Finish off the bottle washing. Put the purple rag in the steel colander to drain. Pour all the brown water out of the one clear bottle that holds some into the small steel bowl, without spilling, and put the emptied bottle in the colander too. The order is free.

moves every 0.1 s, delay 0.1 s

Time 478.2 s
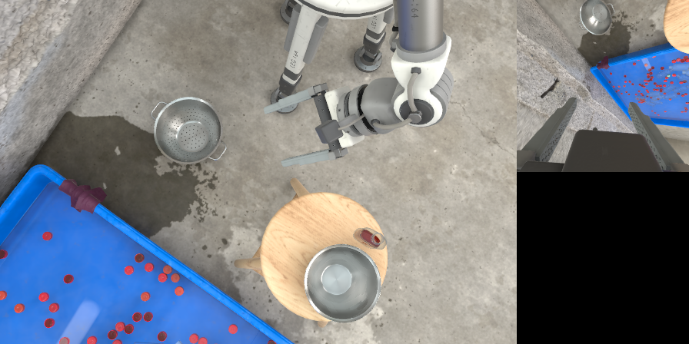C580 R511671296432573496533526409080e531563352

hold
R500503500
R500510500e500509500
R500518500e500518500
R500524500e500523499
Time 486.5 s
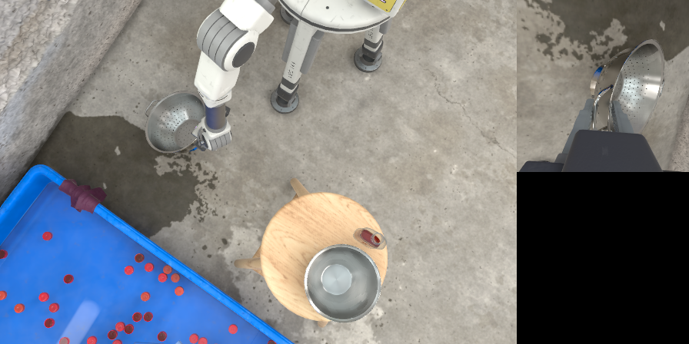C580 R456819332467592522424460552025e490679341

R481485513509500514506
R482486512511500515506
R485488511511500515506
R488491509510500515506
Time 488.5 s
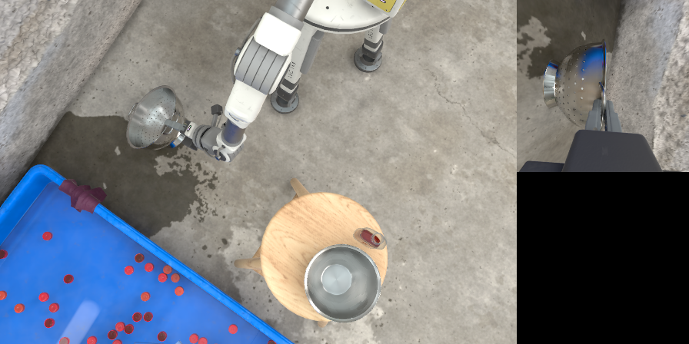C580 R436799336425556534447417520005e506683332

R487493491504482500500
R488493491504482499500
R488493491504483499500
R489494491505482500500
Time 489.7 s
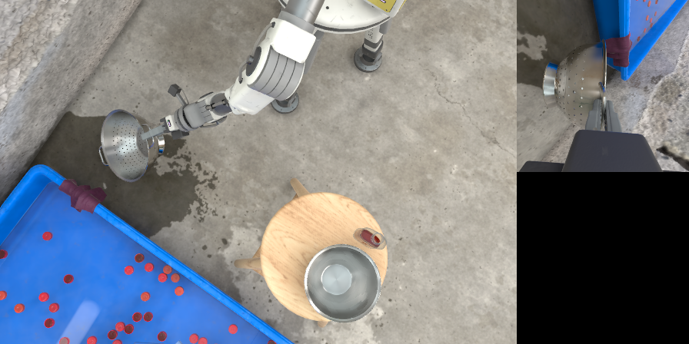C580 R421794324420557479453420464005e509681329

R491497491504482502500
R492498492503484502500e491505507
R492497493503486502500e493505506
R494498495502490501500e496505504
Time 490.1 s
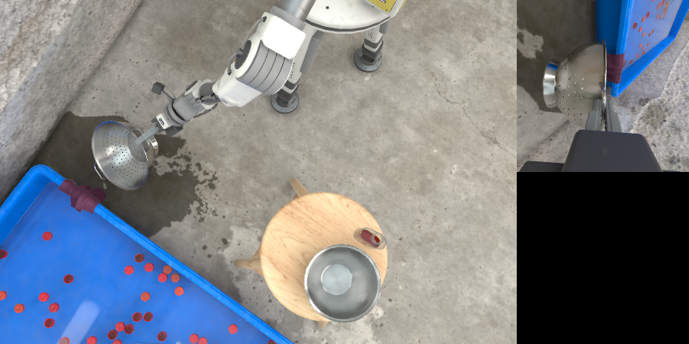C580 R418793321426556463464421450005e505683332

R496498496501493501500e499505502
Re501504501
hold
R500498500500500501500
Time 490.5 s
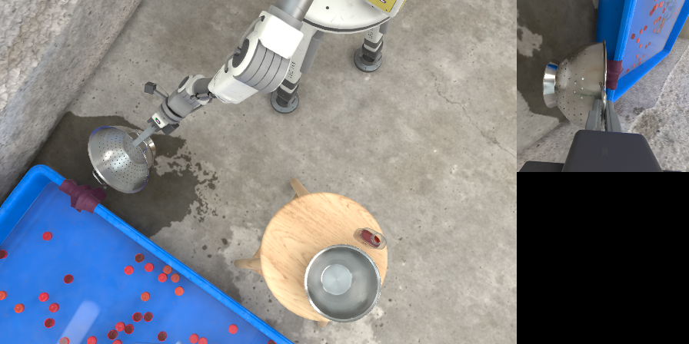C580 R417793320428557459468421447005e504684333

R500499500
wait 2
R495503492498499502500
R489508484496499503500
R486511479495499503500
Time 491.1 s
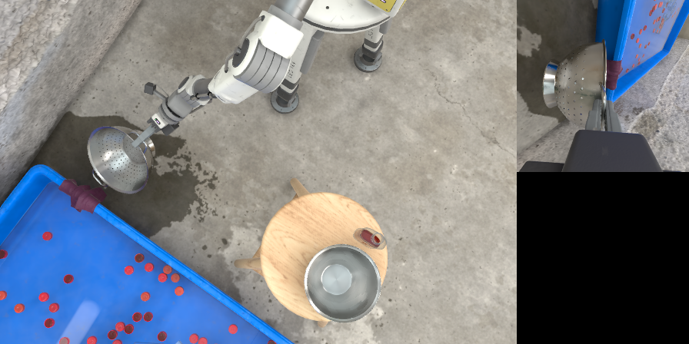C580 R415794317428555457469420449005e503687335

R485511478495499503500
R486506479
R488502483
R491498486500500500500e498504503
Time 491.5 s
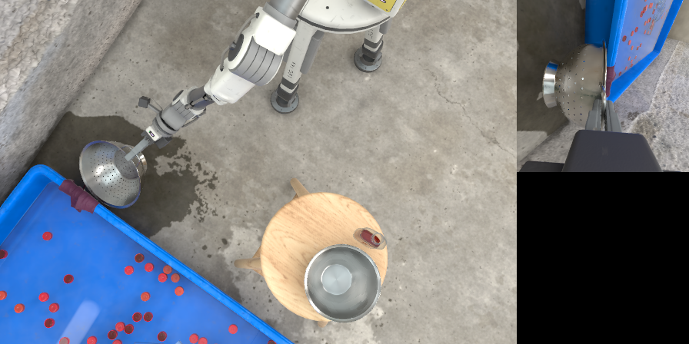C580 R409798308427551454472417453005e501693341

R493499489e500503503
R495500491499499501500e499506505
R496504494499499501500e498509508
R498507497e498512510
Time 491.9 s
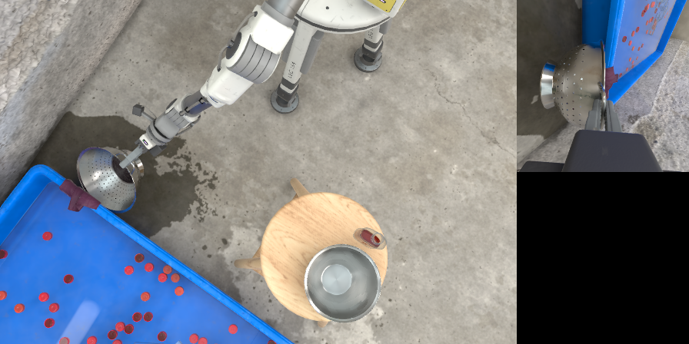C580 R407799305428553455470418451006e500695342

R498508498
R499510498499499501500e491511516
R499510498e484507519
R499511499e481505523
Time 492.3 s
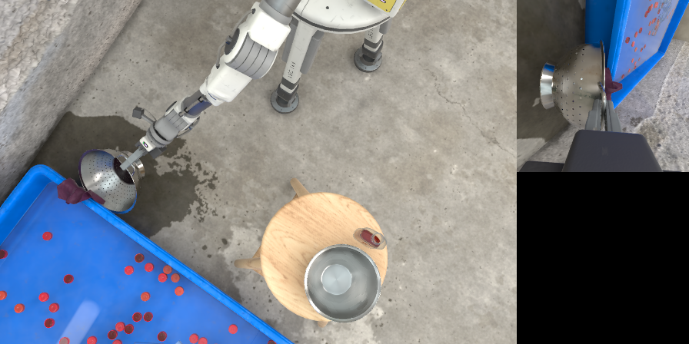C580 R406803304428553456470418451005e497698348

R498507499e480505524
R497502499e487502516
R497498498e496500507
hold
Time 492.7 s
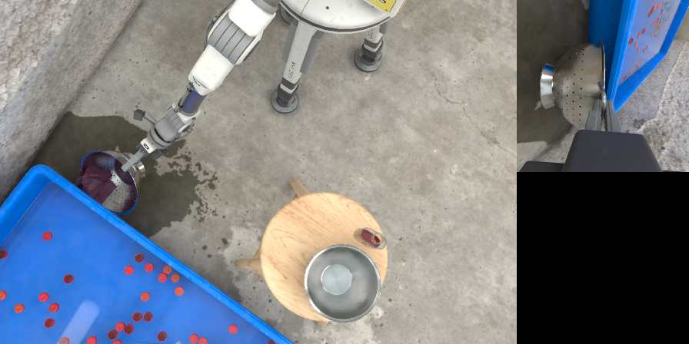C580 R405806304428554456470419451005e491699354

hold
hold
hold
hold
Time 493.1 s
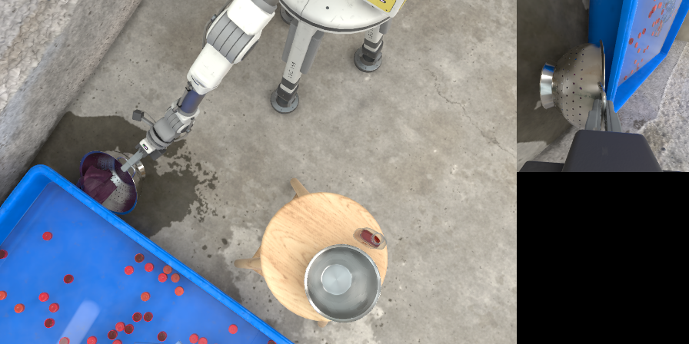C580 R405806304428554456470419450005e491699354

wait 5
R500499500
R505500506498500503500
R509501513497500503500e505500494
R513504520496500503500e507501494
R515504522496500503500e506502495
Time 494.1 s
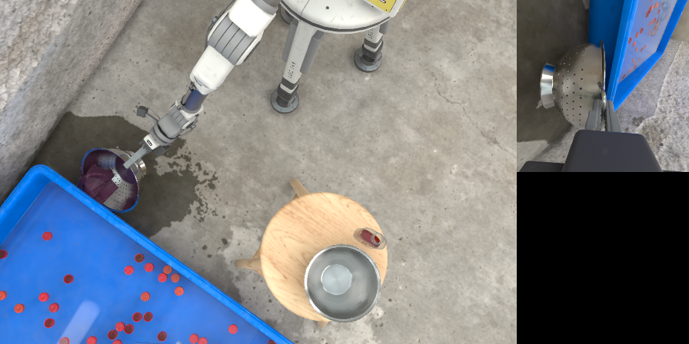C580 R408806308427550453472416454005e492699353

R516502523496500504500e505501496
R515498522496500504500e505499494
R514488520496500503500e504491488
R511477518495500503500e503483483
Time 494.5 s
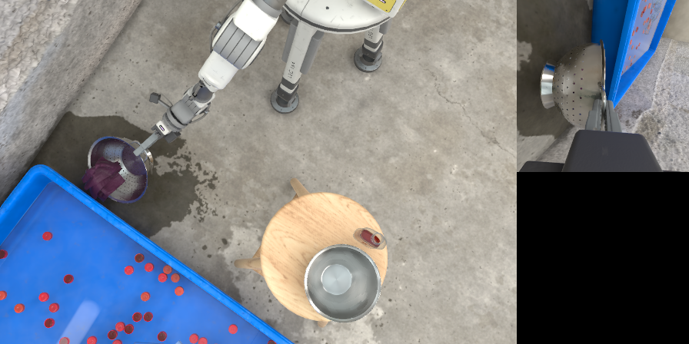C580 R415806318425544451476412459005e494698350

R508468513496500504500e502477481
R508465512496500504500e502475481
R506461509496500504500e503474481
R506462510496500503500e503476483
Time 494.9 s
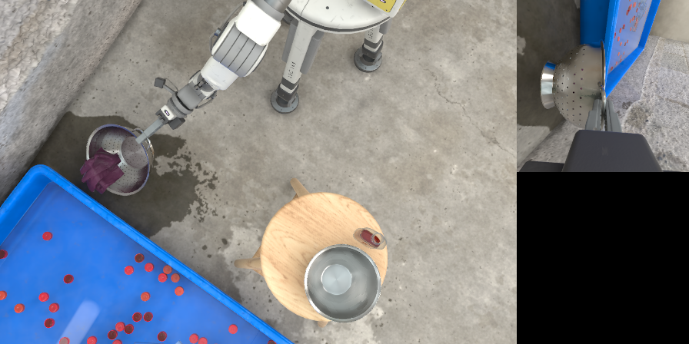C580 R419791323424538448479409464005e495688342

R506462509496501504500e504477485
R507463510496501504500e504478487
R506464510496500504500e505481488
R505467509496500503500
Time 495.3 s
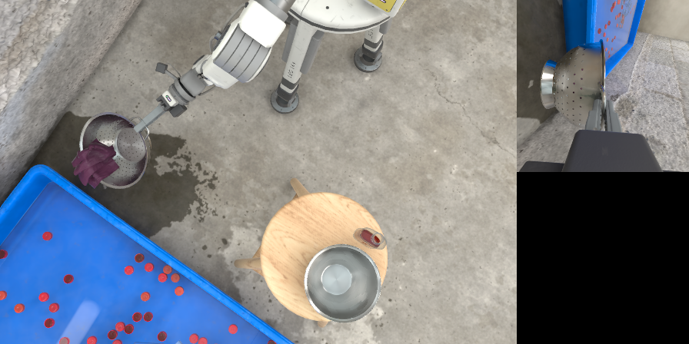C580 R421776327422533447483407469005e496678336

R504473506497500503500
R503481504
R502491502
R500497501499500501500
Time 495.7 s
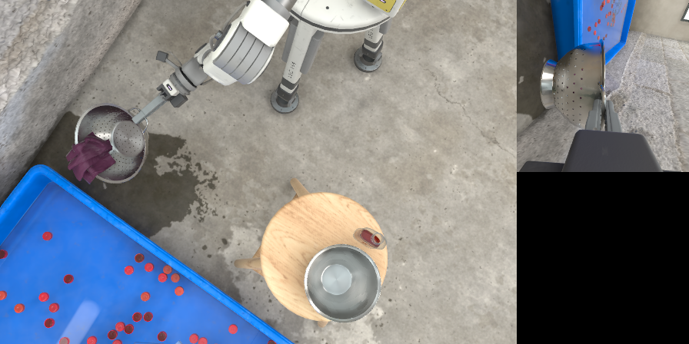C580 R423768329421530446484406471005e497673334

hold
hold
hold
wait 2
R500497500498501502500e505505498
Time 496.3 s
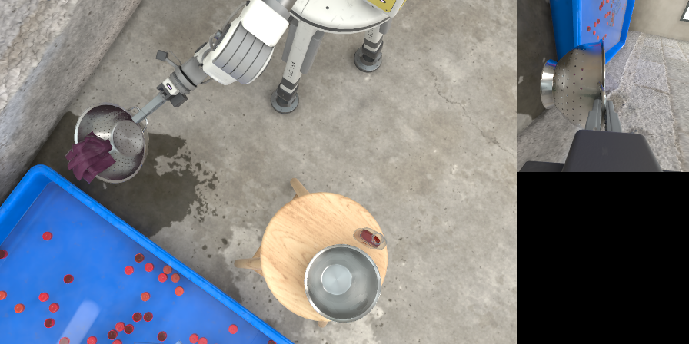C580 R423768330421530446484406471005e496673334

R499495500497502504500e510508496
R498493500495504507500e514512495
R497490500493506508500e509510498
R498487499491507510500e504510501
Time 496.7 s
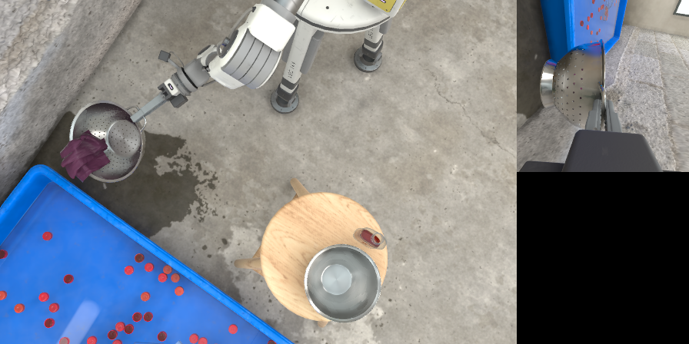C580 R422766330417520449490403478005e501677332

R496484499490508512500e501509503
R496484500490509514500
R497483501490509514500
R498483501490509514500
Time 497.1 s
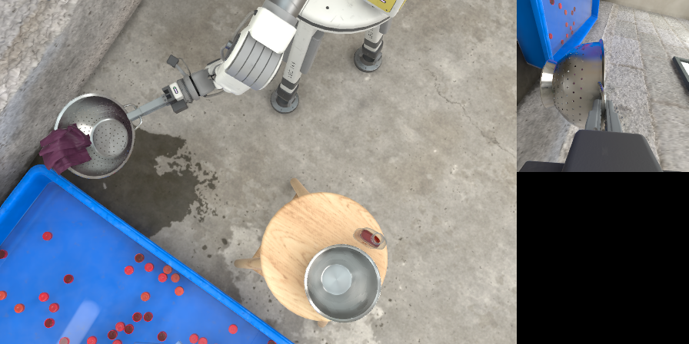C580 R421759330409498459506401492005e501681334

R497483501491509515500
R498484501492508516500
R498483501492508516500
R499483501492508515500
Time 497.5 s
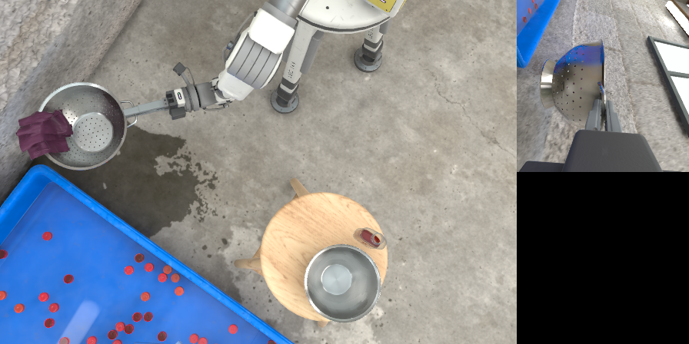C580 R420753330407474473527404502005e501688337

R499483500493508516500
R499484500494507516500
R499485501495506515500
R500488501497505512500
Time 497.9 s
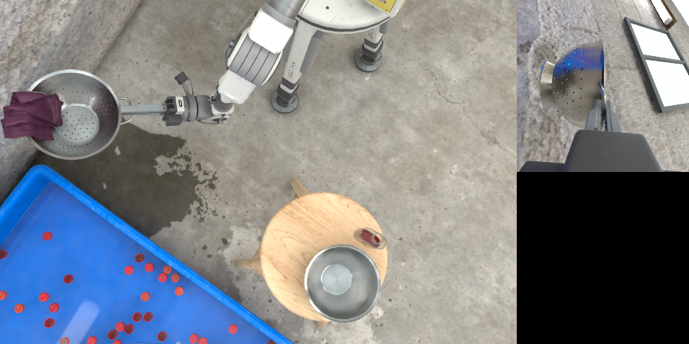C580 R419746330413453486547412506005e502695342

R500491500498504509500
R500493500498502507500
R500495500499501505500
R501497500500501503500
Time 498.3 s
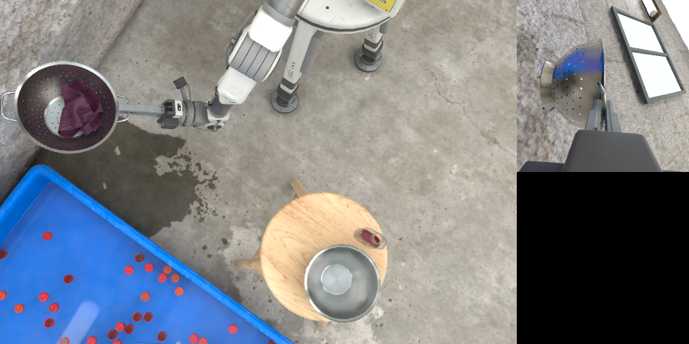C580 R419744330417445491555417506005e502699344

hold
R500499500500500502500
hold
hold
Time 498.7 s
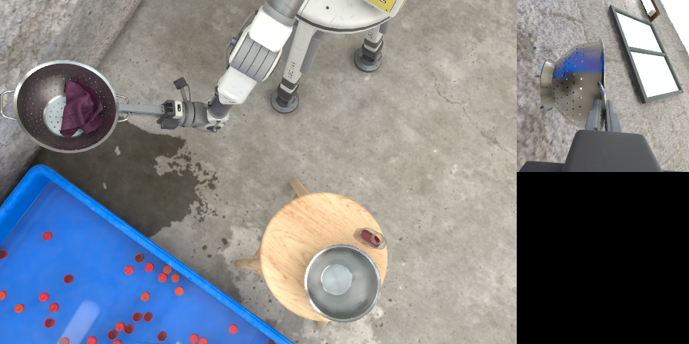C580 R419744330417444491555417505005e502700345

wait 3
R500498500
hold
hold
R501498500
hold
hold
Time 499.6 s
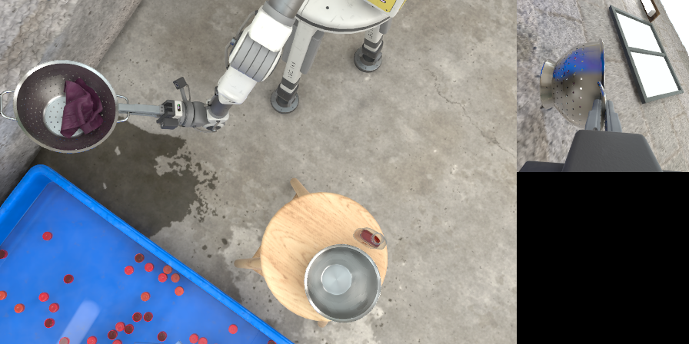C580 R419743330417444491555417505005e502699344

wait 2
R501502501500502499500
R502507502500503496500
R504512502500505492500
R506517502500506489500
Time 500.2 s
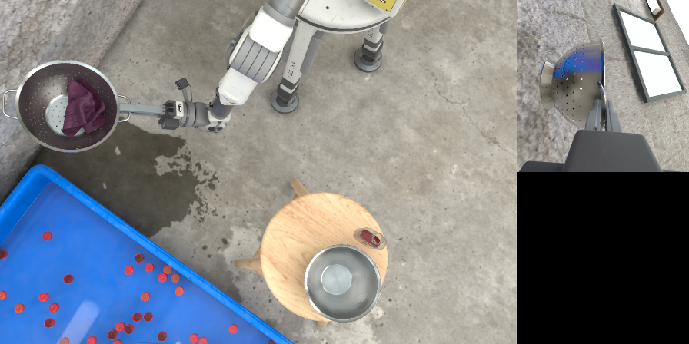C580 R420746331414449494551414504005e502697342

R507520503500507486500
R508522505500508485500
R508522504499508484500e495482493
R509524505499508484500
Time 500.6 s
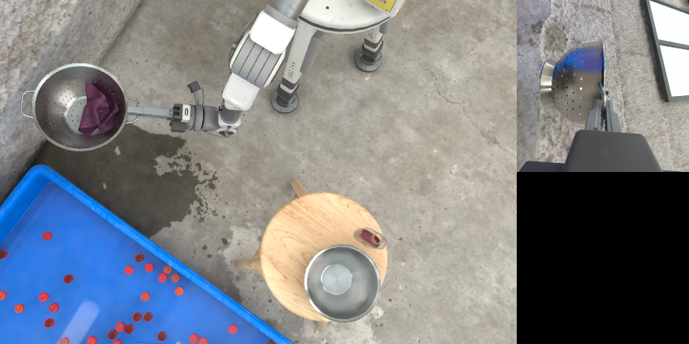C580 R423755332405470504530404499005e502689337

R509524505498508485500
R510525505498508485500
R510525505497509485500
R511526505497509485500
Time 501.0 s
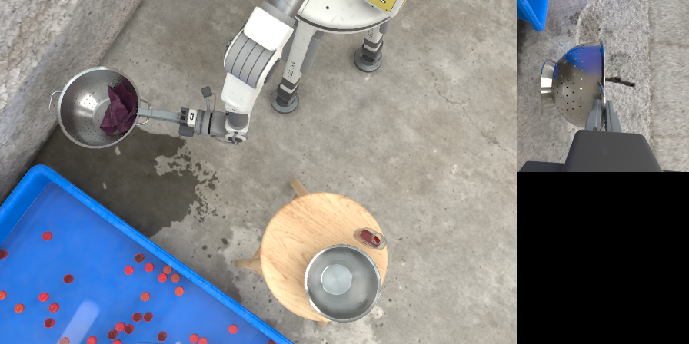C580 R427766334401496516504400500005e500684336

R513528505496510485500
R514529505496510485500
R514530505495510486500
R515531505495511486500e490502510
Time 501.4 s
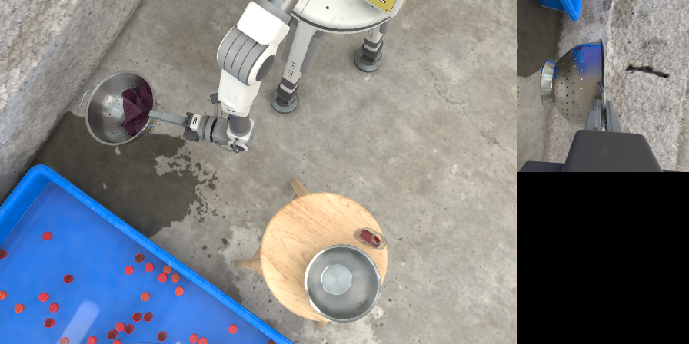C580 R433778336407520530481402507005e497682337

R516532506494512487500e490506512
R517533506494512488500e495510511
R518534505494511489500
R517533505494511489500
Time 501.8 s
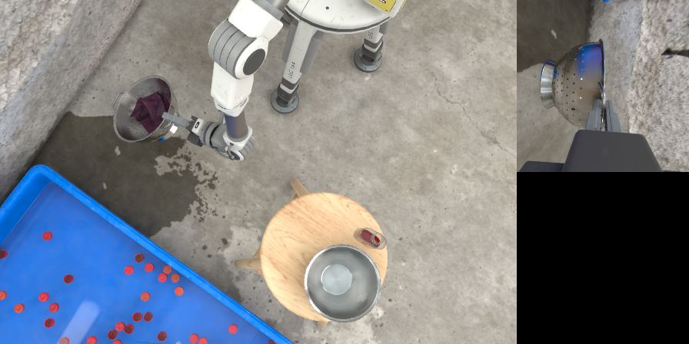C580 R440792339419541543464409520005e494686342

R512531503494508491500
R507527501495505494500
R504523501497502497500
R502518500499501499500
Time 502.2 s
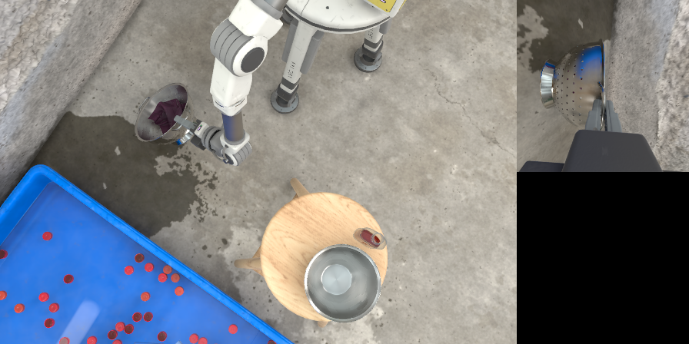C580 R444805340431554547455416531005e495693345

R500510500500500500500
R500504500500500498515
R504501497498500496500
R510502494496500494526
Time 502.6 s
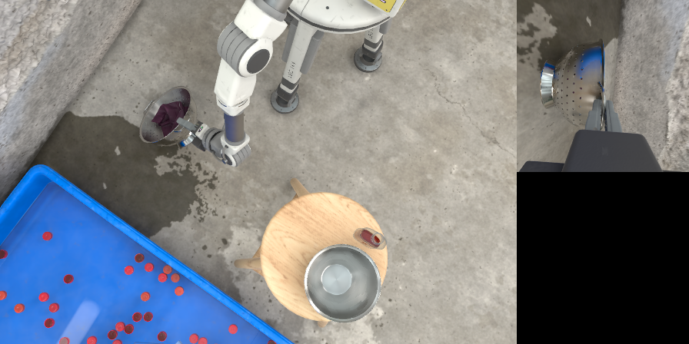C580 R444809340432557547454418532018e496695346

R514506491493500489500
R517512489489500483500e475478509
R522519485486500480500
R528526480486500480500
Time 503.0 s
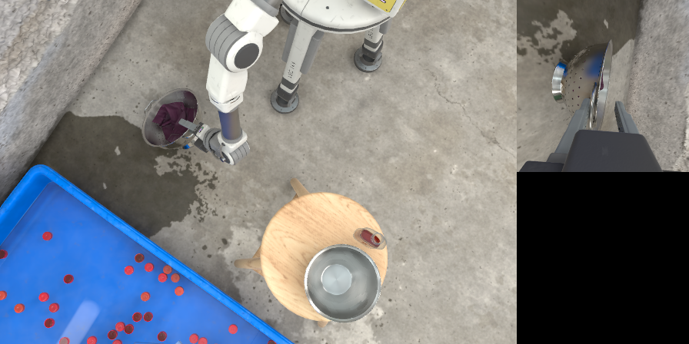C580 R450812336444573539440432542037e488688348

R531532479487500480500
R529534480488500482500
R525535482489500485500
R522534485491500488500
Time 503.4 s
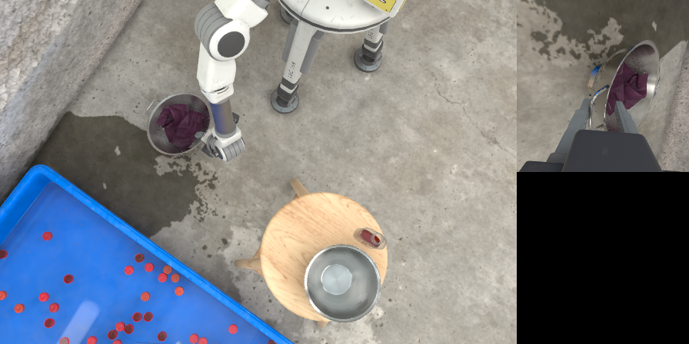C580 R463825327467591524425459552037e487693353

R517528490495500493500e519521498
R511520494498500498519e528512482
R504510495e522504482
Re509500492
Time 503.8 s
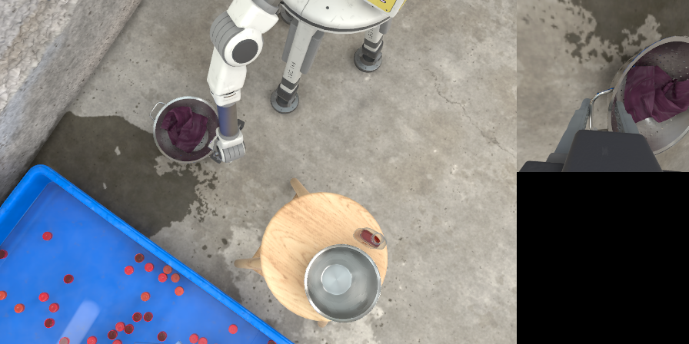C580 R469836324474595518422469554050e496699350

hold
R500499500
R501491498
R502482496
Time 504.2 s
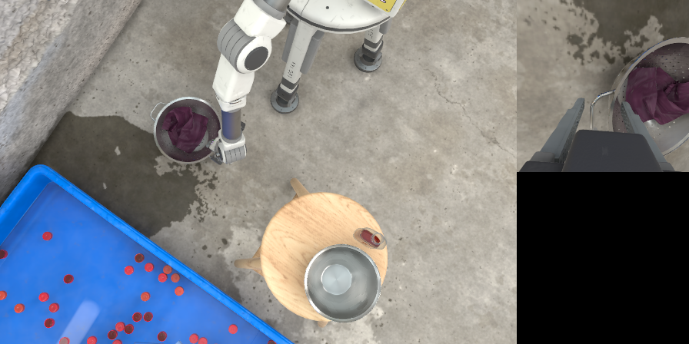C580 R469836323474595518422469554056e496698348

R502473495
R502472495
R501481496
R501493499
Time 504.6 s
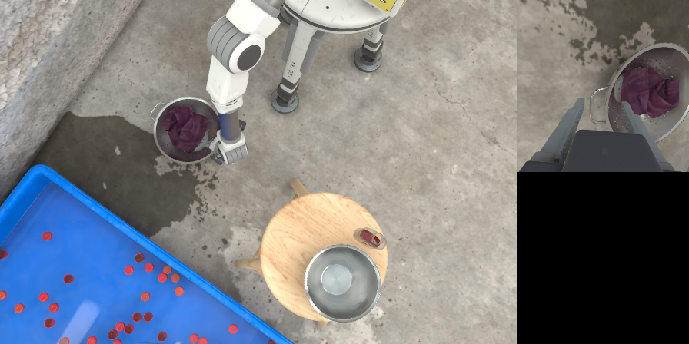C580 R470825321474595517422469554056e492686344

hold
hold
hold
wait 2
R500501499
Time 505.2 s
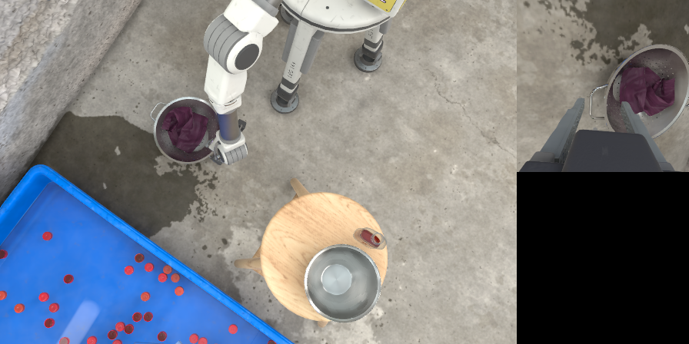C580 R470825321474595518422469554056e492686344

hold
R500501500
hold
hold
R498490498500496501500
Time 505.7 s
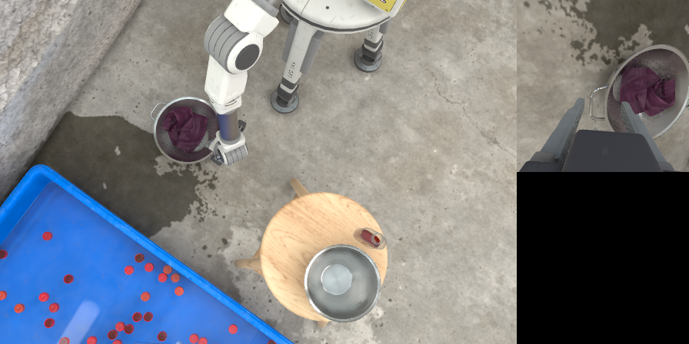C580 R470825321474595518422469554056e492686344

R495479495499491503500
R492466492497485506500e501460479
R492459491496481508500e507450476
R495451487495479508500e509447477
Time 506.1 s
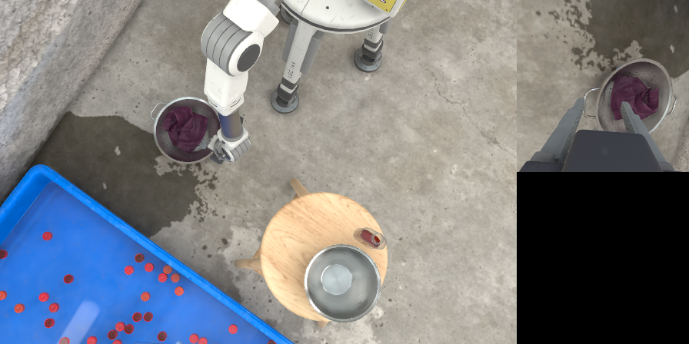C580 R467813318464593508415464539056e493671336

R501447484493477508500e501446488
R511447480491477507500e492449500
R522448475489477505500
R531451471488478504500
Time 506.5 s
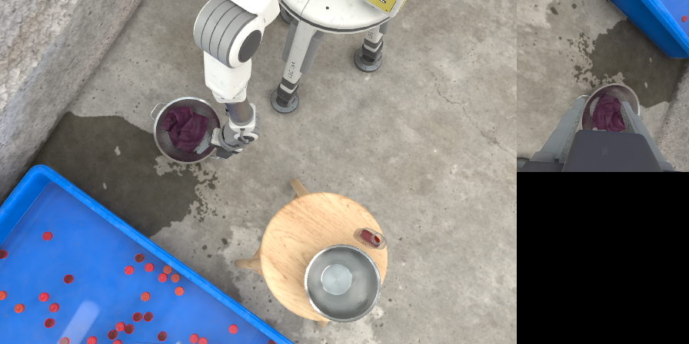C580 R471790310457589484410459515056e491650334

R537454471488478502500
R540456471488479500500e496470507
R540458472488480499500e491475512
R536467477490483497500e465496536
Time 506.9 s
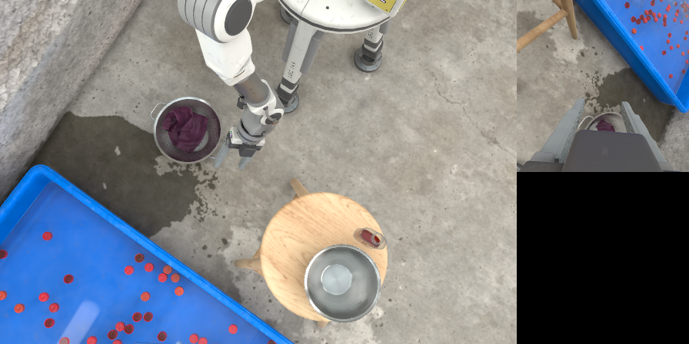C580 R488772298465583457409459494056e488637338

R528475482492486496500e440523565
R523479485493488496500e438544579
R523476482493487496500
R531471477492483494500e472536557
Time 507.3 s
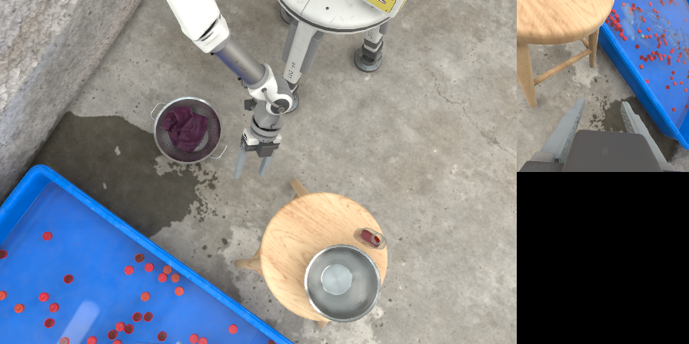C580 R499761291479580443409463481056e467647363

R541467473492479491500e480529546
R544466473492477488500e489514529
R547470473495476487500e497500508
R546474475497477486500e501494496
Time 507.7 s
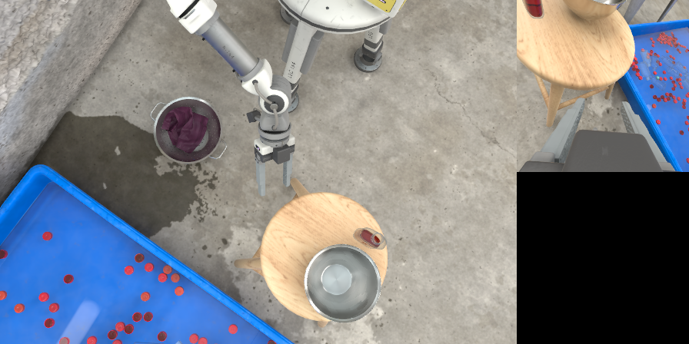C580 R517748280511575434415473455056e462653375

R547476476499476486500
R546477477502476486500e522452455
R545477477503477487500e541437438
R546478474504479488500e559437430
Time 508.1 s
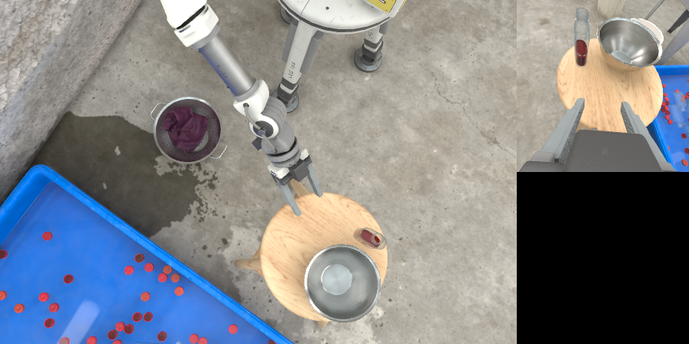C580 R537738271546570445431490429056e471636358

R547482474504482490500e565457435
R545491476504487493500e553481452
R539500478502494496500e536500468
R530504483501498499500e522507480
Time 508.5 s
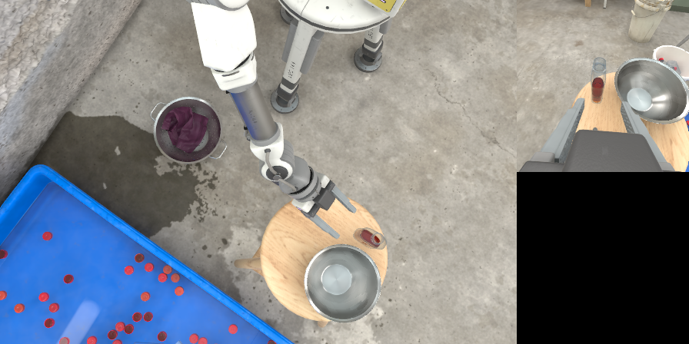C580 R555734260562567459445500416056e494625336

R520504488e513507488
R509502494500500500500e505504495
R503501498e502502498
Re499500501
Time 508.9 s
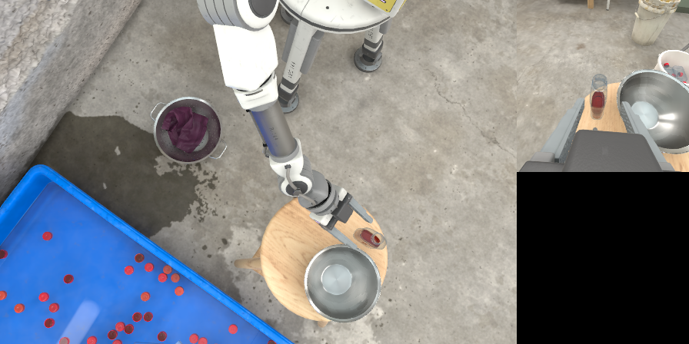C580 R560735257562567459445500416056e497627333

hold
hold
R502501501
R505501502500499500494
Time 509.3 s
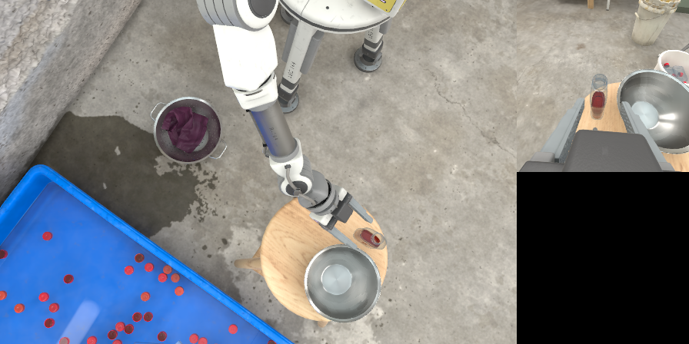C580 R560735257562567459445500416056e497627333

R508503501
R510504499500498500500
R510507497500499500494
R510509495
